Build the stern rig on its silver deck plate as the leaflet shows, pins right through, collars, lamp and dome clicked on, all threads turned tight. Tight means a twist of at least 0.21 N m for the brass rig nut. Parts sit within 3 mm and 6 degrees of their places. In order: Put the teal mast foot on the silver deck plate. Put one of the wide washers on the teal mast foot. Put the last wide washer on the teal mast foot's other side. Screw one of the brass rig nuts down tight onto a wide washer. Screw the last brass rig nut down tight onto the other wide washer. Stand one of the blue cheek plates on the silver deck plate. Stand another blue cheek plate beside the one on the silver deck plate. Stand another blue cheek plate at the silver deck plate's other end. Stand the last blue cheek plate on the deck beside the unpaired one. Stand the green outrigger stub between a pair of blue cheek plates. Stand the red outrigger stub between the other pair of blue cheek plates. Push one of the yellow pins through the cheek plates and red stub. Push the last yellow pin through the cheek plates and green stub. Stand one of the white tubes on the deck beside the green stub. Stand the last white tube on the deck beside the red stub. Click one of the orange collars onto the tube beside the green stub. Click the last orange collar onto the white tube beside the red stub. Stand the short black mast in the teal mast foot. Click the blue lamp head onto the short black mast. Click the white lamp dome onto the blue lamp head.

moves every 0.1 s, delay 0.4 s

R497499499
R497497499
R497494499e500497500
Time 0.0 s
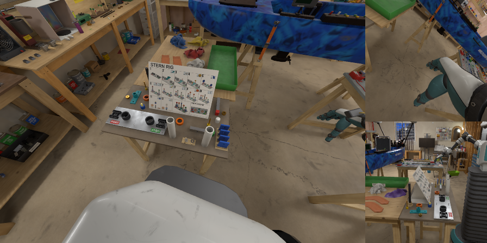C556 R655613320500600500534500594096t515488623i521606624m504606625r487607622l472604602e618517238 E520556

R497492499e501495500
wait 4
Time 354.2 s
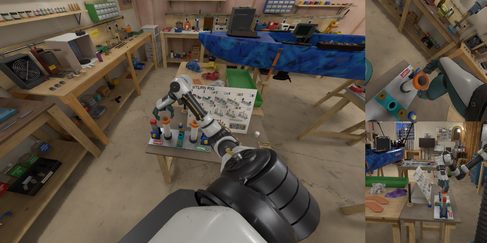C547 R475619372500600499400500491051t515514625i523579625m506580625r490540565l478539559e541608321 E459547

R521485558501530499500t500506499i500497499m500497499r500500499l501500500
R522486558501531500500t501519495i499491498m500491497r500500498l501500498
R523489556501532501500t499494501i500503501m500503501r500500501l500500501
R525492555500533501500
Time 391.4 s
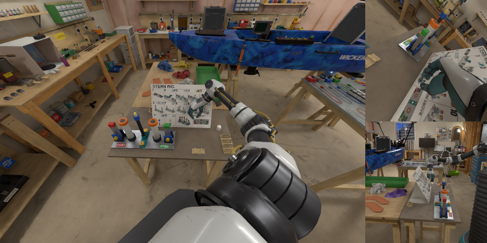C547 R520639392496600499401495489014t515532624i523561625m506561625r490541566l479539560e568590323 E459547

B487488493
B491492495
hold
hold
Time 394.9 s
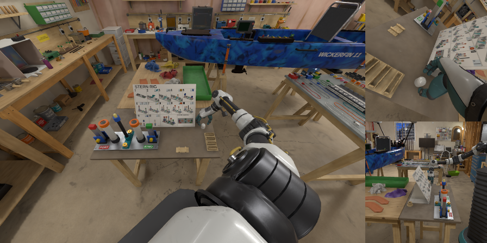C547 R537659394500600499400500499046t515516624i524577625m506577625r490541566l479539560e569594321 E459547

hold
Rt500507500i500495500m500495500
hold
Ri500495500
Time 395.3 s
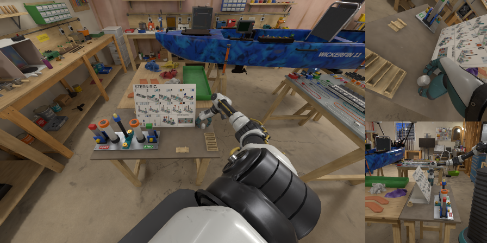C547 R536664394500600500400500499046t515516624i524577625m506577625r490541566l479539560e567596321 E459547

Rt500505500i500495500m500495500
Rt500504500i500495500
Rt500504500i500495500m500496500
Rt500504500i500495500m500495500
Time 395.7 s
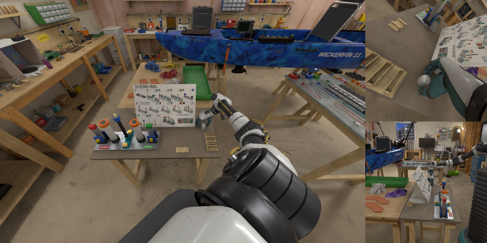C547 R537665394500600500400500499038t515521624i524573625m506574625r490541566l479539560e567596321 E459547

Rt500504500i500495500
Rt500499500i500499500m500496500
Rt500504499i500498499m500499500
Rt501511497i499495498m500497498r500500498l500500498
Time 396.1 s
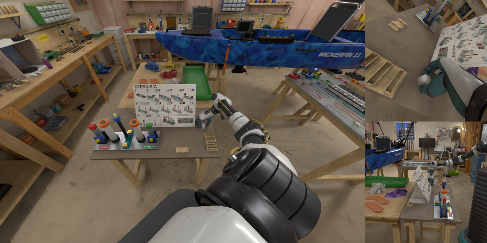C547 R537665394500600500400500499027t515526624i524568625m506569625r490541566l479539560e567596321 E459547

Rt502519495i499492498m500494498r500500497
Rt502520494i499491498m500492497l501500497
Ri499490497r500500497
Rm500491497r500500497l501500497
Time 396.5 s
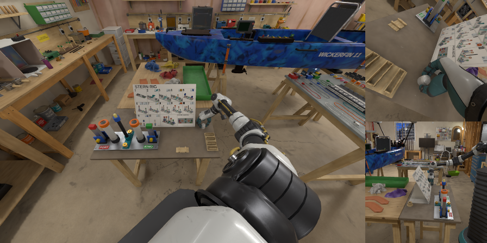C547 R537664394500600500400500499025t515526625i524566626m506566625r490541566l479539560e567596321 E459547

hold
Rr500500497l500500498
Rl500500498
Rr499500497l500500498
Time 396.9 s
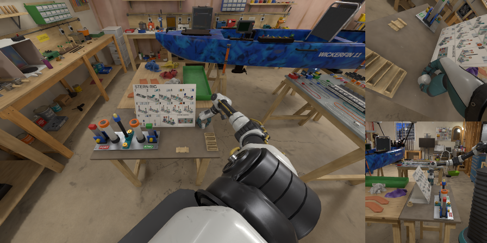C547 R537665394500600500400500499021t515529624i524565625m506566625r490541563l479539557e567596321 E459547

R499497498
Rr500501498l500501498
hold
hold
R499489498r499501499l500501499
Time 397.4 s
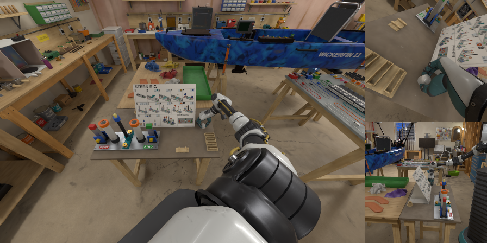C547 R537665394500600500400500499021t515529624i524565625m506566625r490540559l479539553e567596321 E459547

R498479498
R494469497499500499500
R486464495498499499500m499491496r500502499l500501500
R473459491496497499500
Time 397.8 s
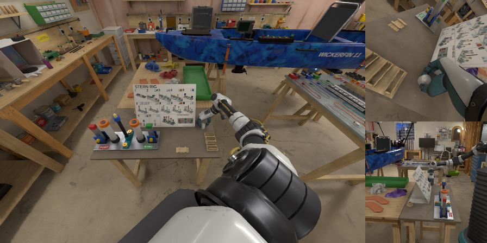C547 R536664394500600500400500499021t515529624i524565625m506566625r491541557l479540551e567596321 E459547

R462460488495495498500
R451462486495495497500
R446465486495495497500
R442468488497496497500
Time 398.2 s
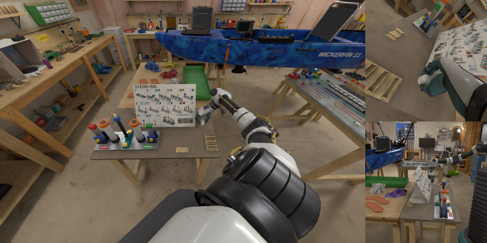C547 R533652393501600498400501498021t515529624i524564625m506566625r490543556l478542551e572592321 E459547

R442470490498497498500
R441471492500498499500
R441471492
R441472492501500500500
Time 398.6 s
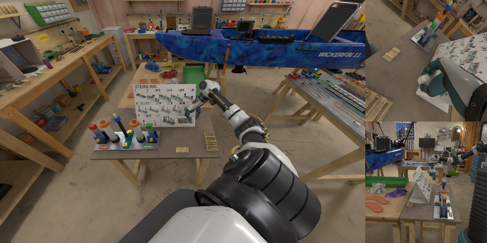C547 R514638388505600492401504490021t515529624i524564625m506565625r490543556l478542551e566594323 E459547

R441471492502501500500
R442471492502502501500
R442472490502502502500
R442472489502502502500
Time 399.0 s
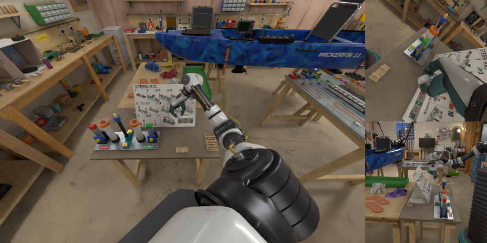C547 R490627385507599492401506488021t515529624i524564625m506565625r490543556l478542551e547600327 E459547

R443473487502502502500
R443473485502502502500
R443474484501502502500
R442475482501502502500
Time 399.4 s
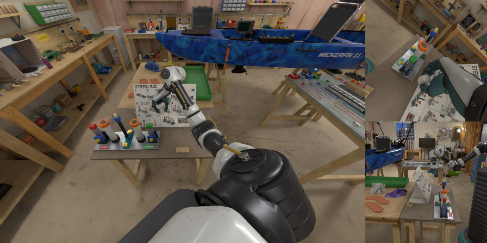C547 R467616382505600494401504491021t515529624i524564625m506565625r490543556l478542551e523602327 E459547

R442478480502502502500
R444482479503502502500
R447485479503502502500
R454490481502502501500
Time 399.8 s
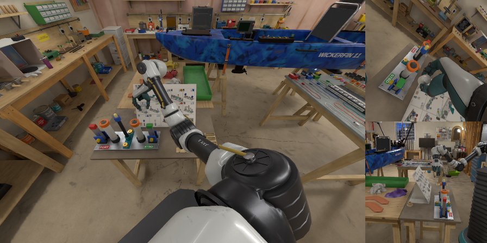C547 R443606377502600495400502494021t515529624i524564625m506565625r490543556l478542551e501598324 E459547

R462495484502502500500
R472500488502502500500
R482502492
R491502495
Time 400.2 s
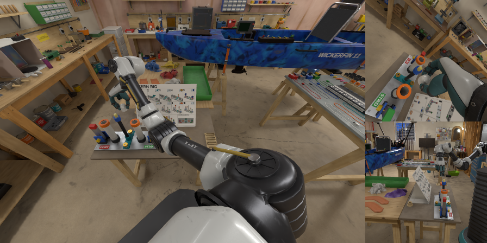C547 R421599369500600498400500496021t515529624i524564625m506565625r490543556l478542551e483591317 E459547

hold
hold
R500498498
hold
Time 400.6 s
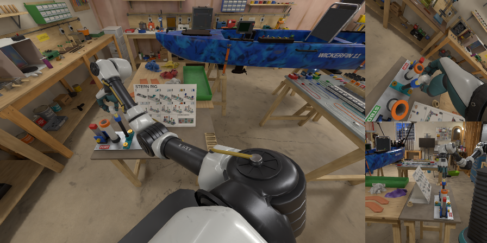C547 R411600366500600500400500498021t515529624i524564625m506565625r490543556l478542551e475588312 E459547

hold
R501502498
R502505498499500501500
R502505498
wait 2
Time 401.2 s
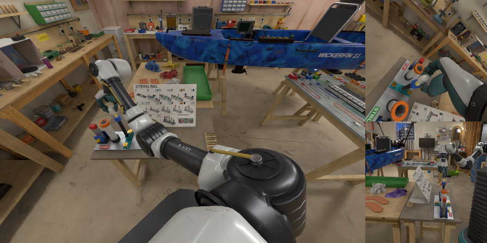C547 R411600365500600500400500498021t515529624i524564625m506565625r490543556l478542551e474588311 E459547

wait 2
R501500499500500499500
R501503499499500499500
R501506499
R500508498
R500510498
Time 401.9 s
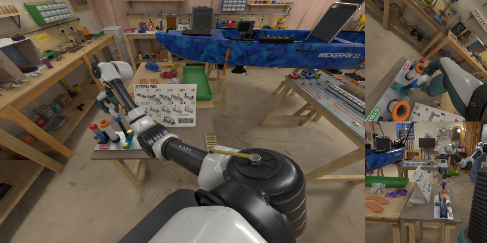C547 R411602365499600499400499498021t515529624i524564625m506565625r490543556l478542551e475590311 E459547

R500510498
R500506498
hold
hold
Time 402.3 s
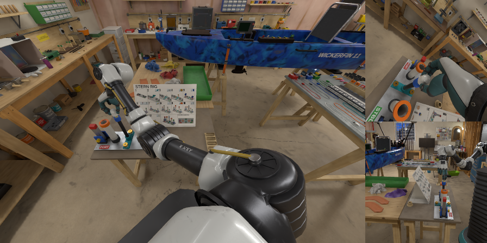C547 R411605365500600498400500499021t515529624i524564625m506565625r490543556l478542551e476590311 E459547

hold
hold
R500505499t504528490i497486496m500487495r500500501
R500511499t505535485i497481494m500483493
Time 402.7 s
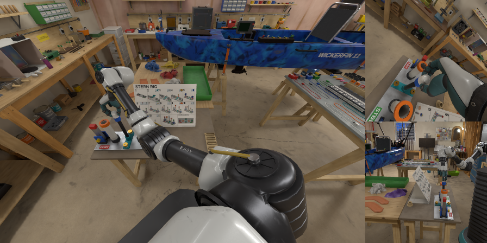C547 R411608365500600498400500499021t515529624i524564625m505565624r490543556l478542551e476592310 E459547

R501516498t505536484i497481493
R501519498m500483493r500500499
R501519499t504536484
R501517499
R501511499
R500504499
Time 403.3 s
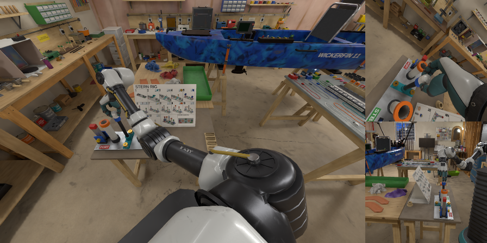C547 R411608366499600499400499498020t515530624i525563625m506565624r490543557l478542551e476592311 E459547

R500500499499500498500
R500498499
R500498498
hold
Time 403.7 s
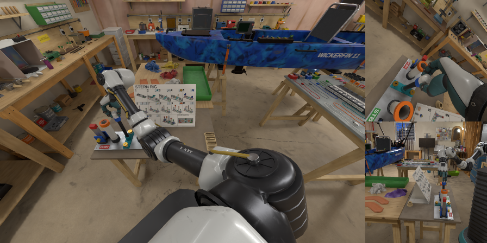C547 R411609366498600499400498499019t516529624i525563625m506564624r490543556l478542551e476593311 E459547

R501498497
hold
hold
hold
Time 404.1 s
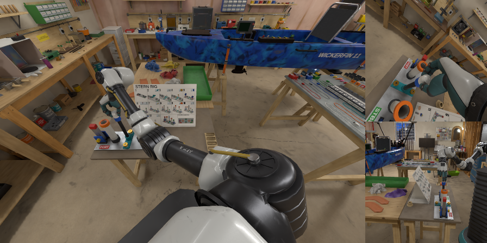C547 R411608365500600498400500499019t516529624i525563625m507564624r490543556l478542551e476592310 E459547

Rt502520494i498491497m499492497
Rt499500500i500499500m500499500
Rt500498500i500502500m500502500
Rt500496500i500504500m501504500
Rt500491499i500510500m500510500r500499502l500499501
Ri499511500m500511500r500497503l500500503
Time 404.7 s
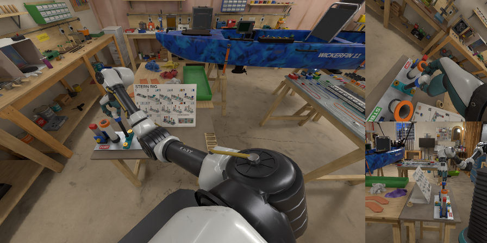C547 R411608365500600498400500499020t516529624i525563625m506565624r490543556l478542551e476592310 E459547

Rt500495500i499507501m500505501r500499505l500499504
Rt500499500i499502500m500500501r500499503l501498506
R500493499t500501500r500501505
R500485499r500499505l500499502
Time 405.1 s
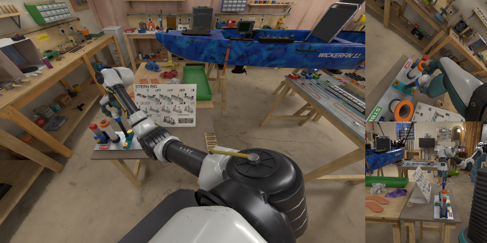C547 R412608365500600498400500499034t515522624i525570625m507572624r490542557l478541551e476592310 E459547

R500476500r500499505l500500502
R499471503
R499466508
R499460513
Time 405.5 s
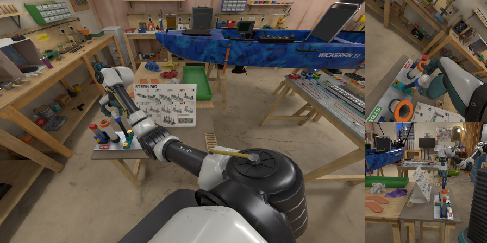C547 R412607365500600498400500499040t515519624i524574625m507574625r490541562l478539557e476592310 E459547

R499459516
R500462516
R501470512
R501477507
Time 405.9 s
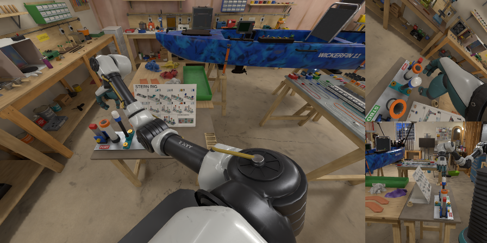C547 R411595368500600498400500499040t515519624i524574625m507574625r490540566l478540559e475585314 E459547

R500485503
R500492500
hold
hold
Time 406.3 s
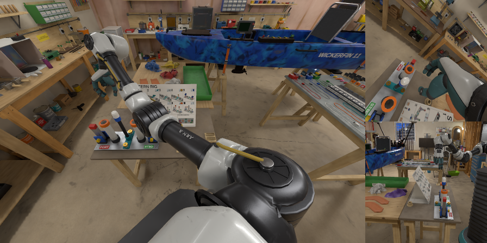C547 R411582374500600498400500499040t515519624i524574625m507574625r490540566l478540559e474571320 E459547

hold
hold
hold
hold
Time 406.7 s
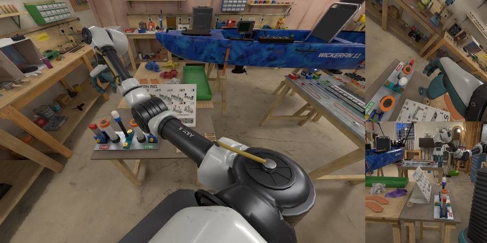C547 R411579375500600498400500499040t515519624i524574625m507574625r490540566l478540559e474567321 E459547

hold
hold
hold
hold
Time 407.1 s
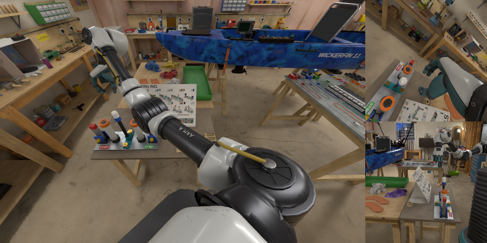C547 R411579375500600498400500499040t515519624i524574625m507574625r490540566l478540559e474567321 E459547

hold
hold
hold
hold
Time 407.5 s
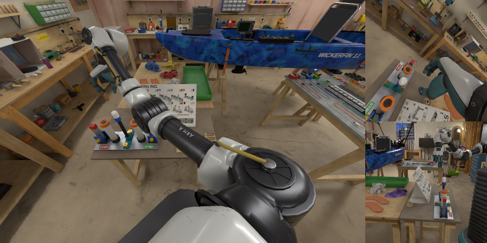C547 R411579375500600498400500499040t515519624i524574625m507574625r490540566l478540559e474567321 E459547

done
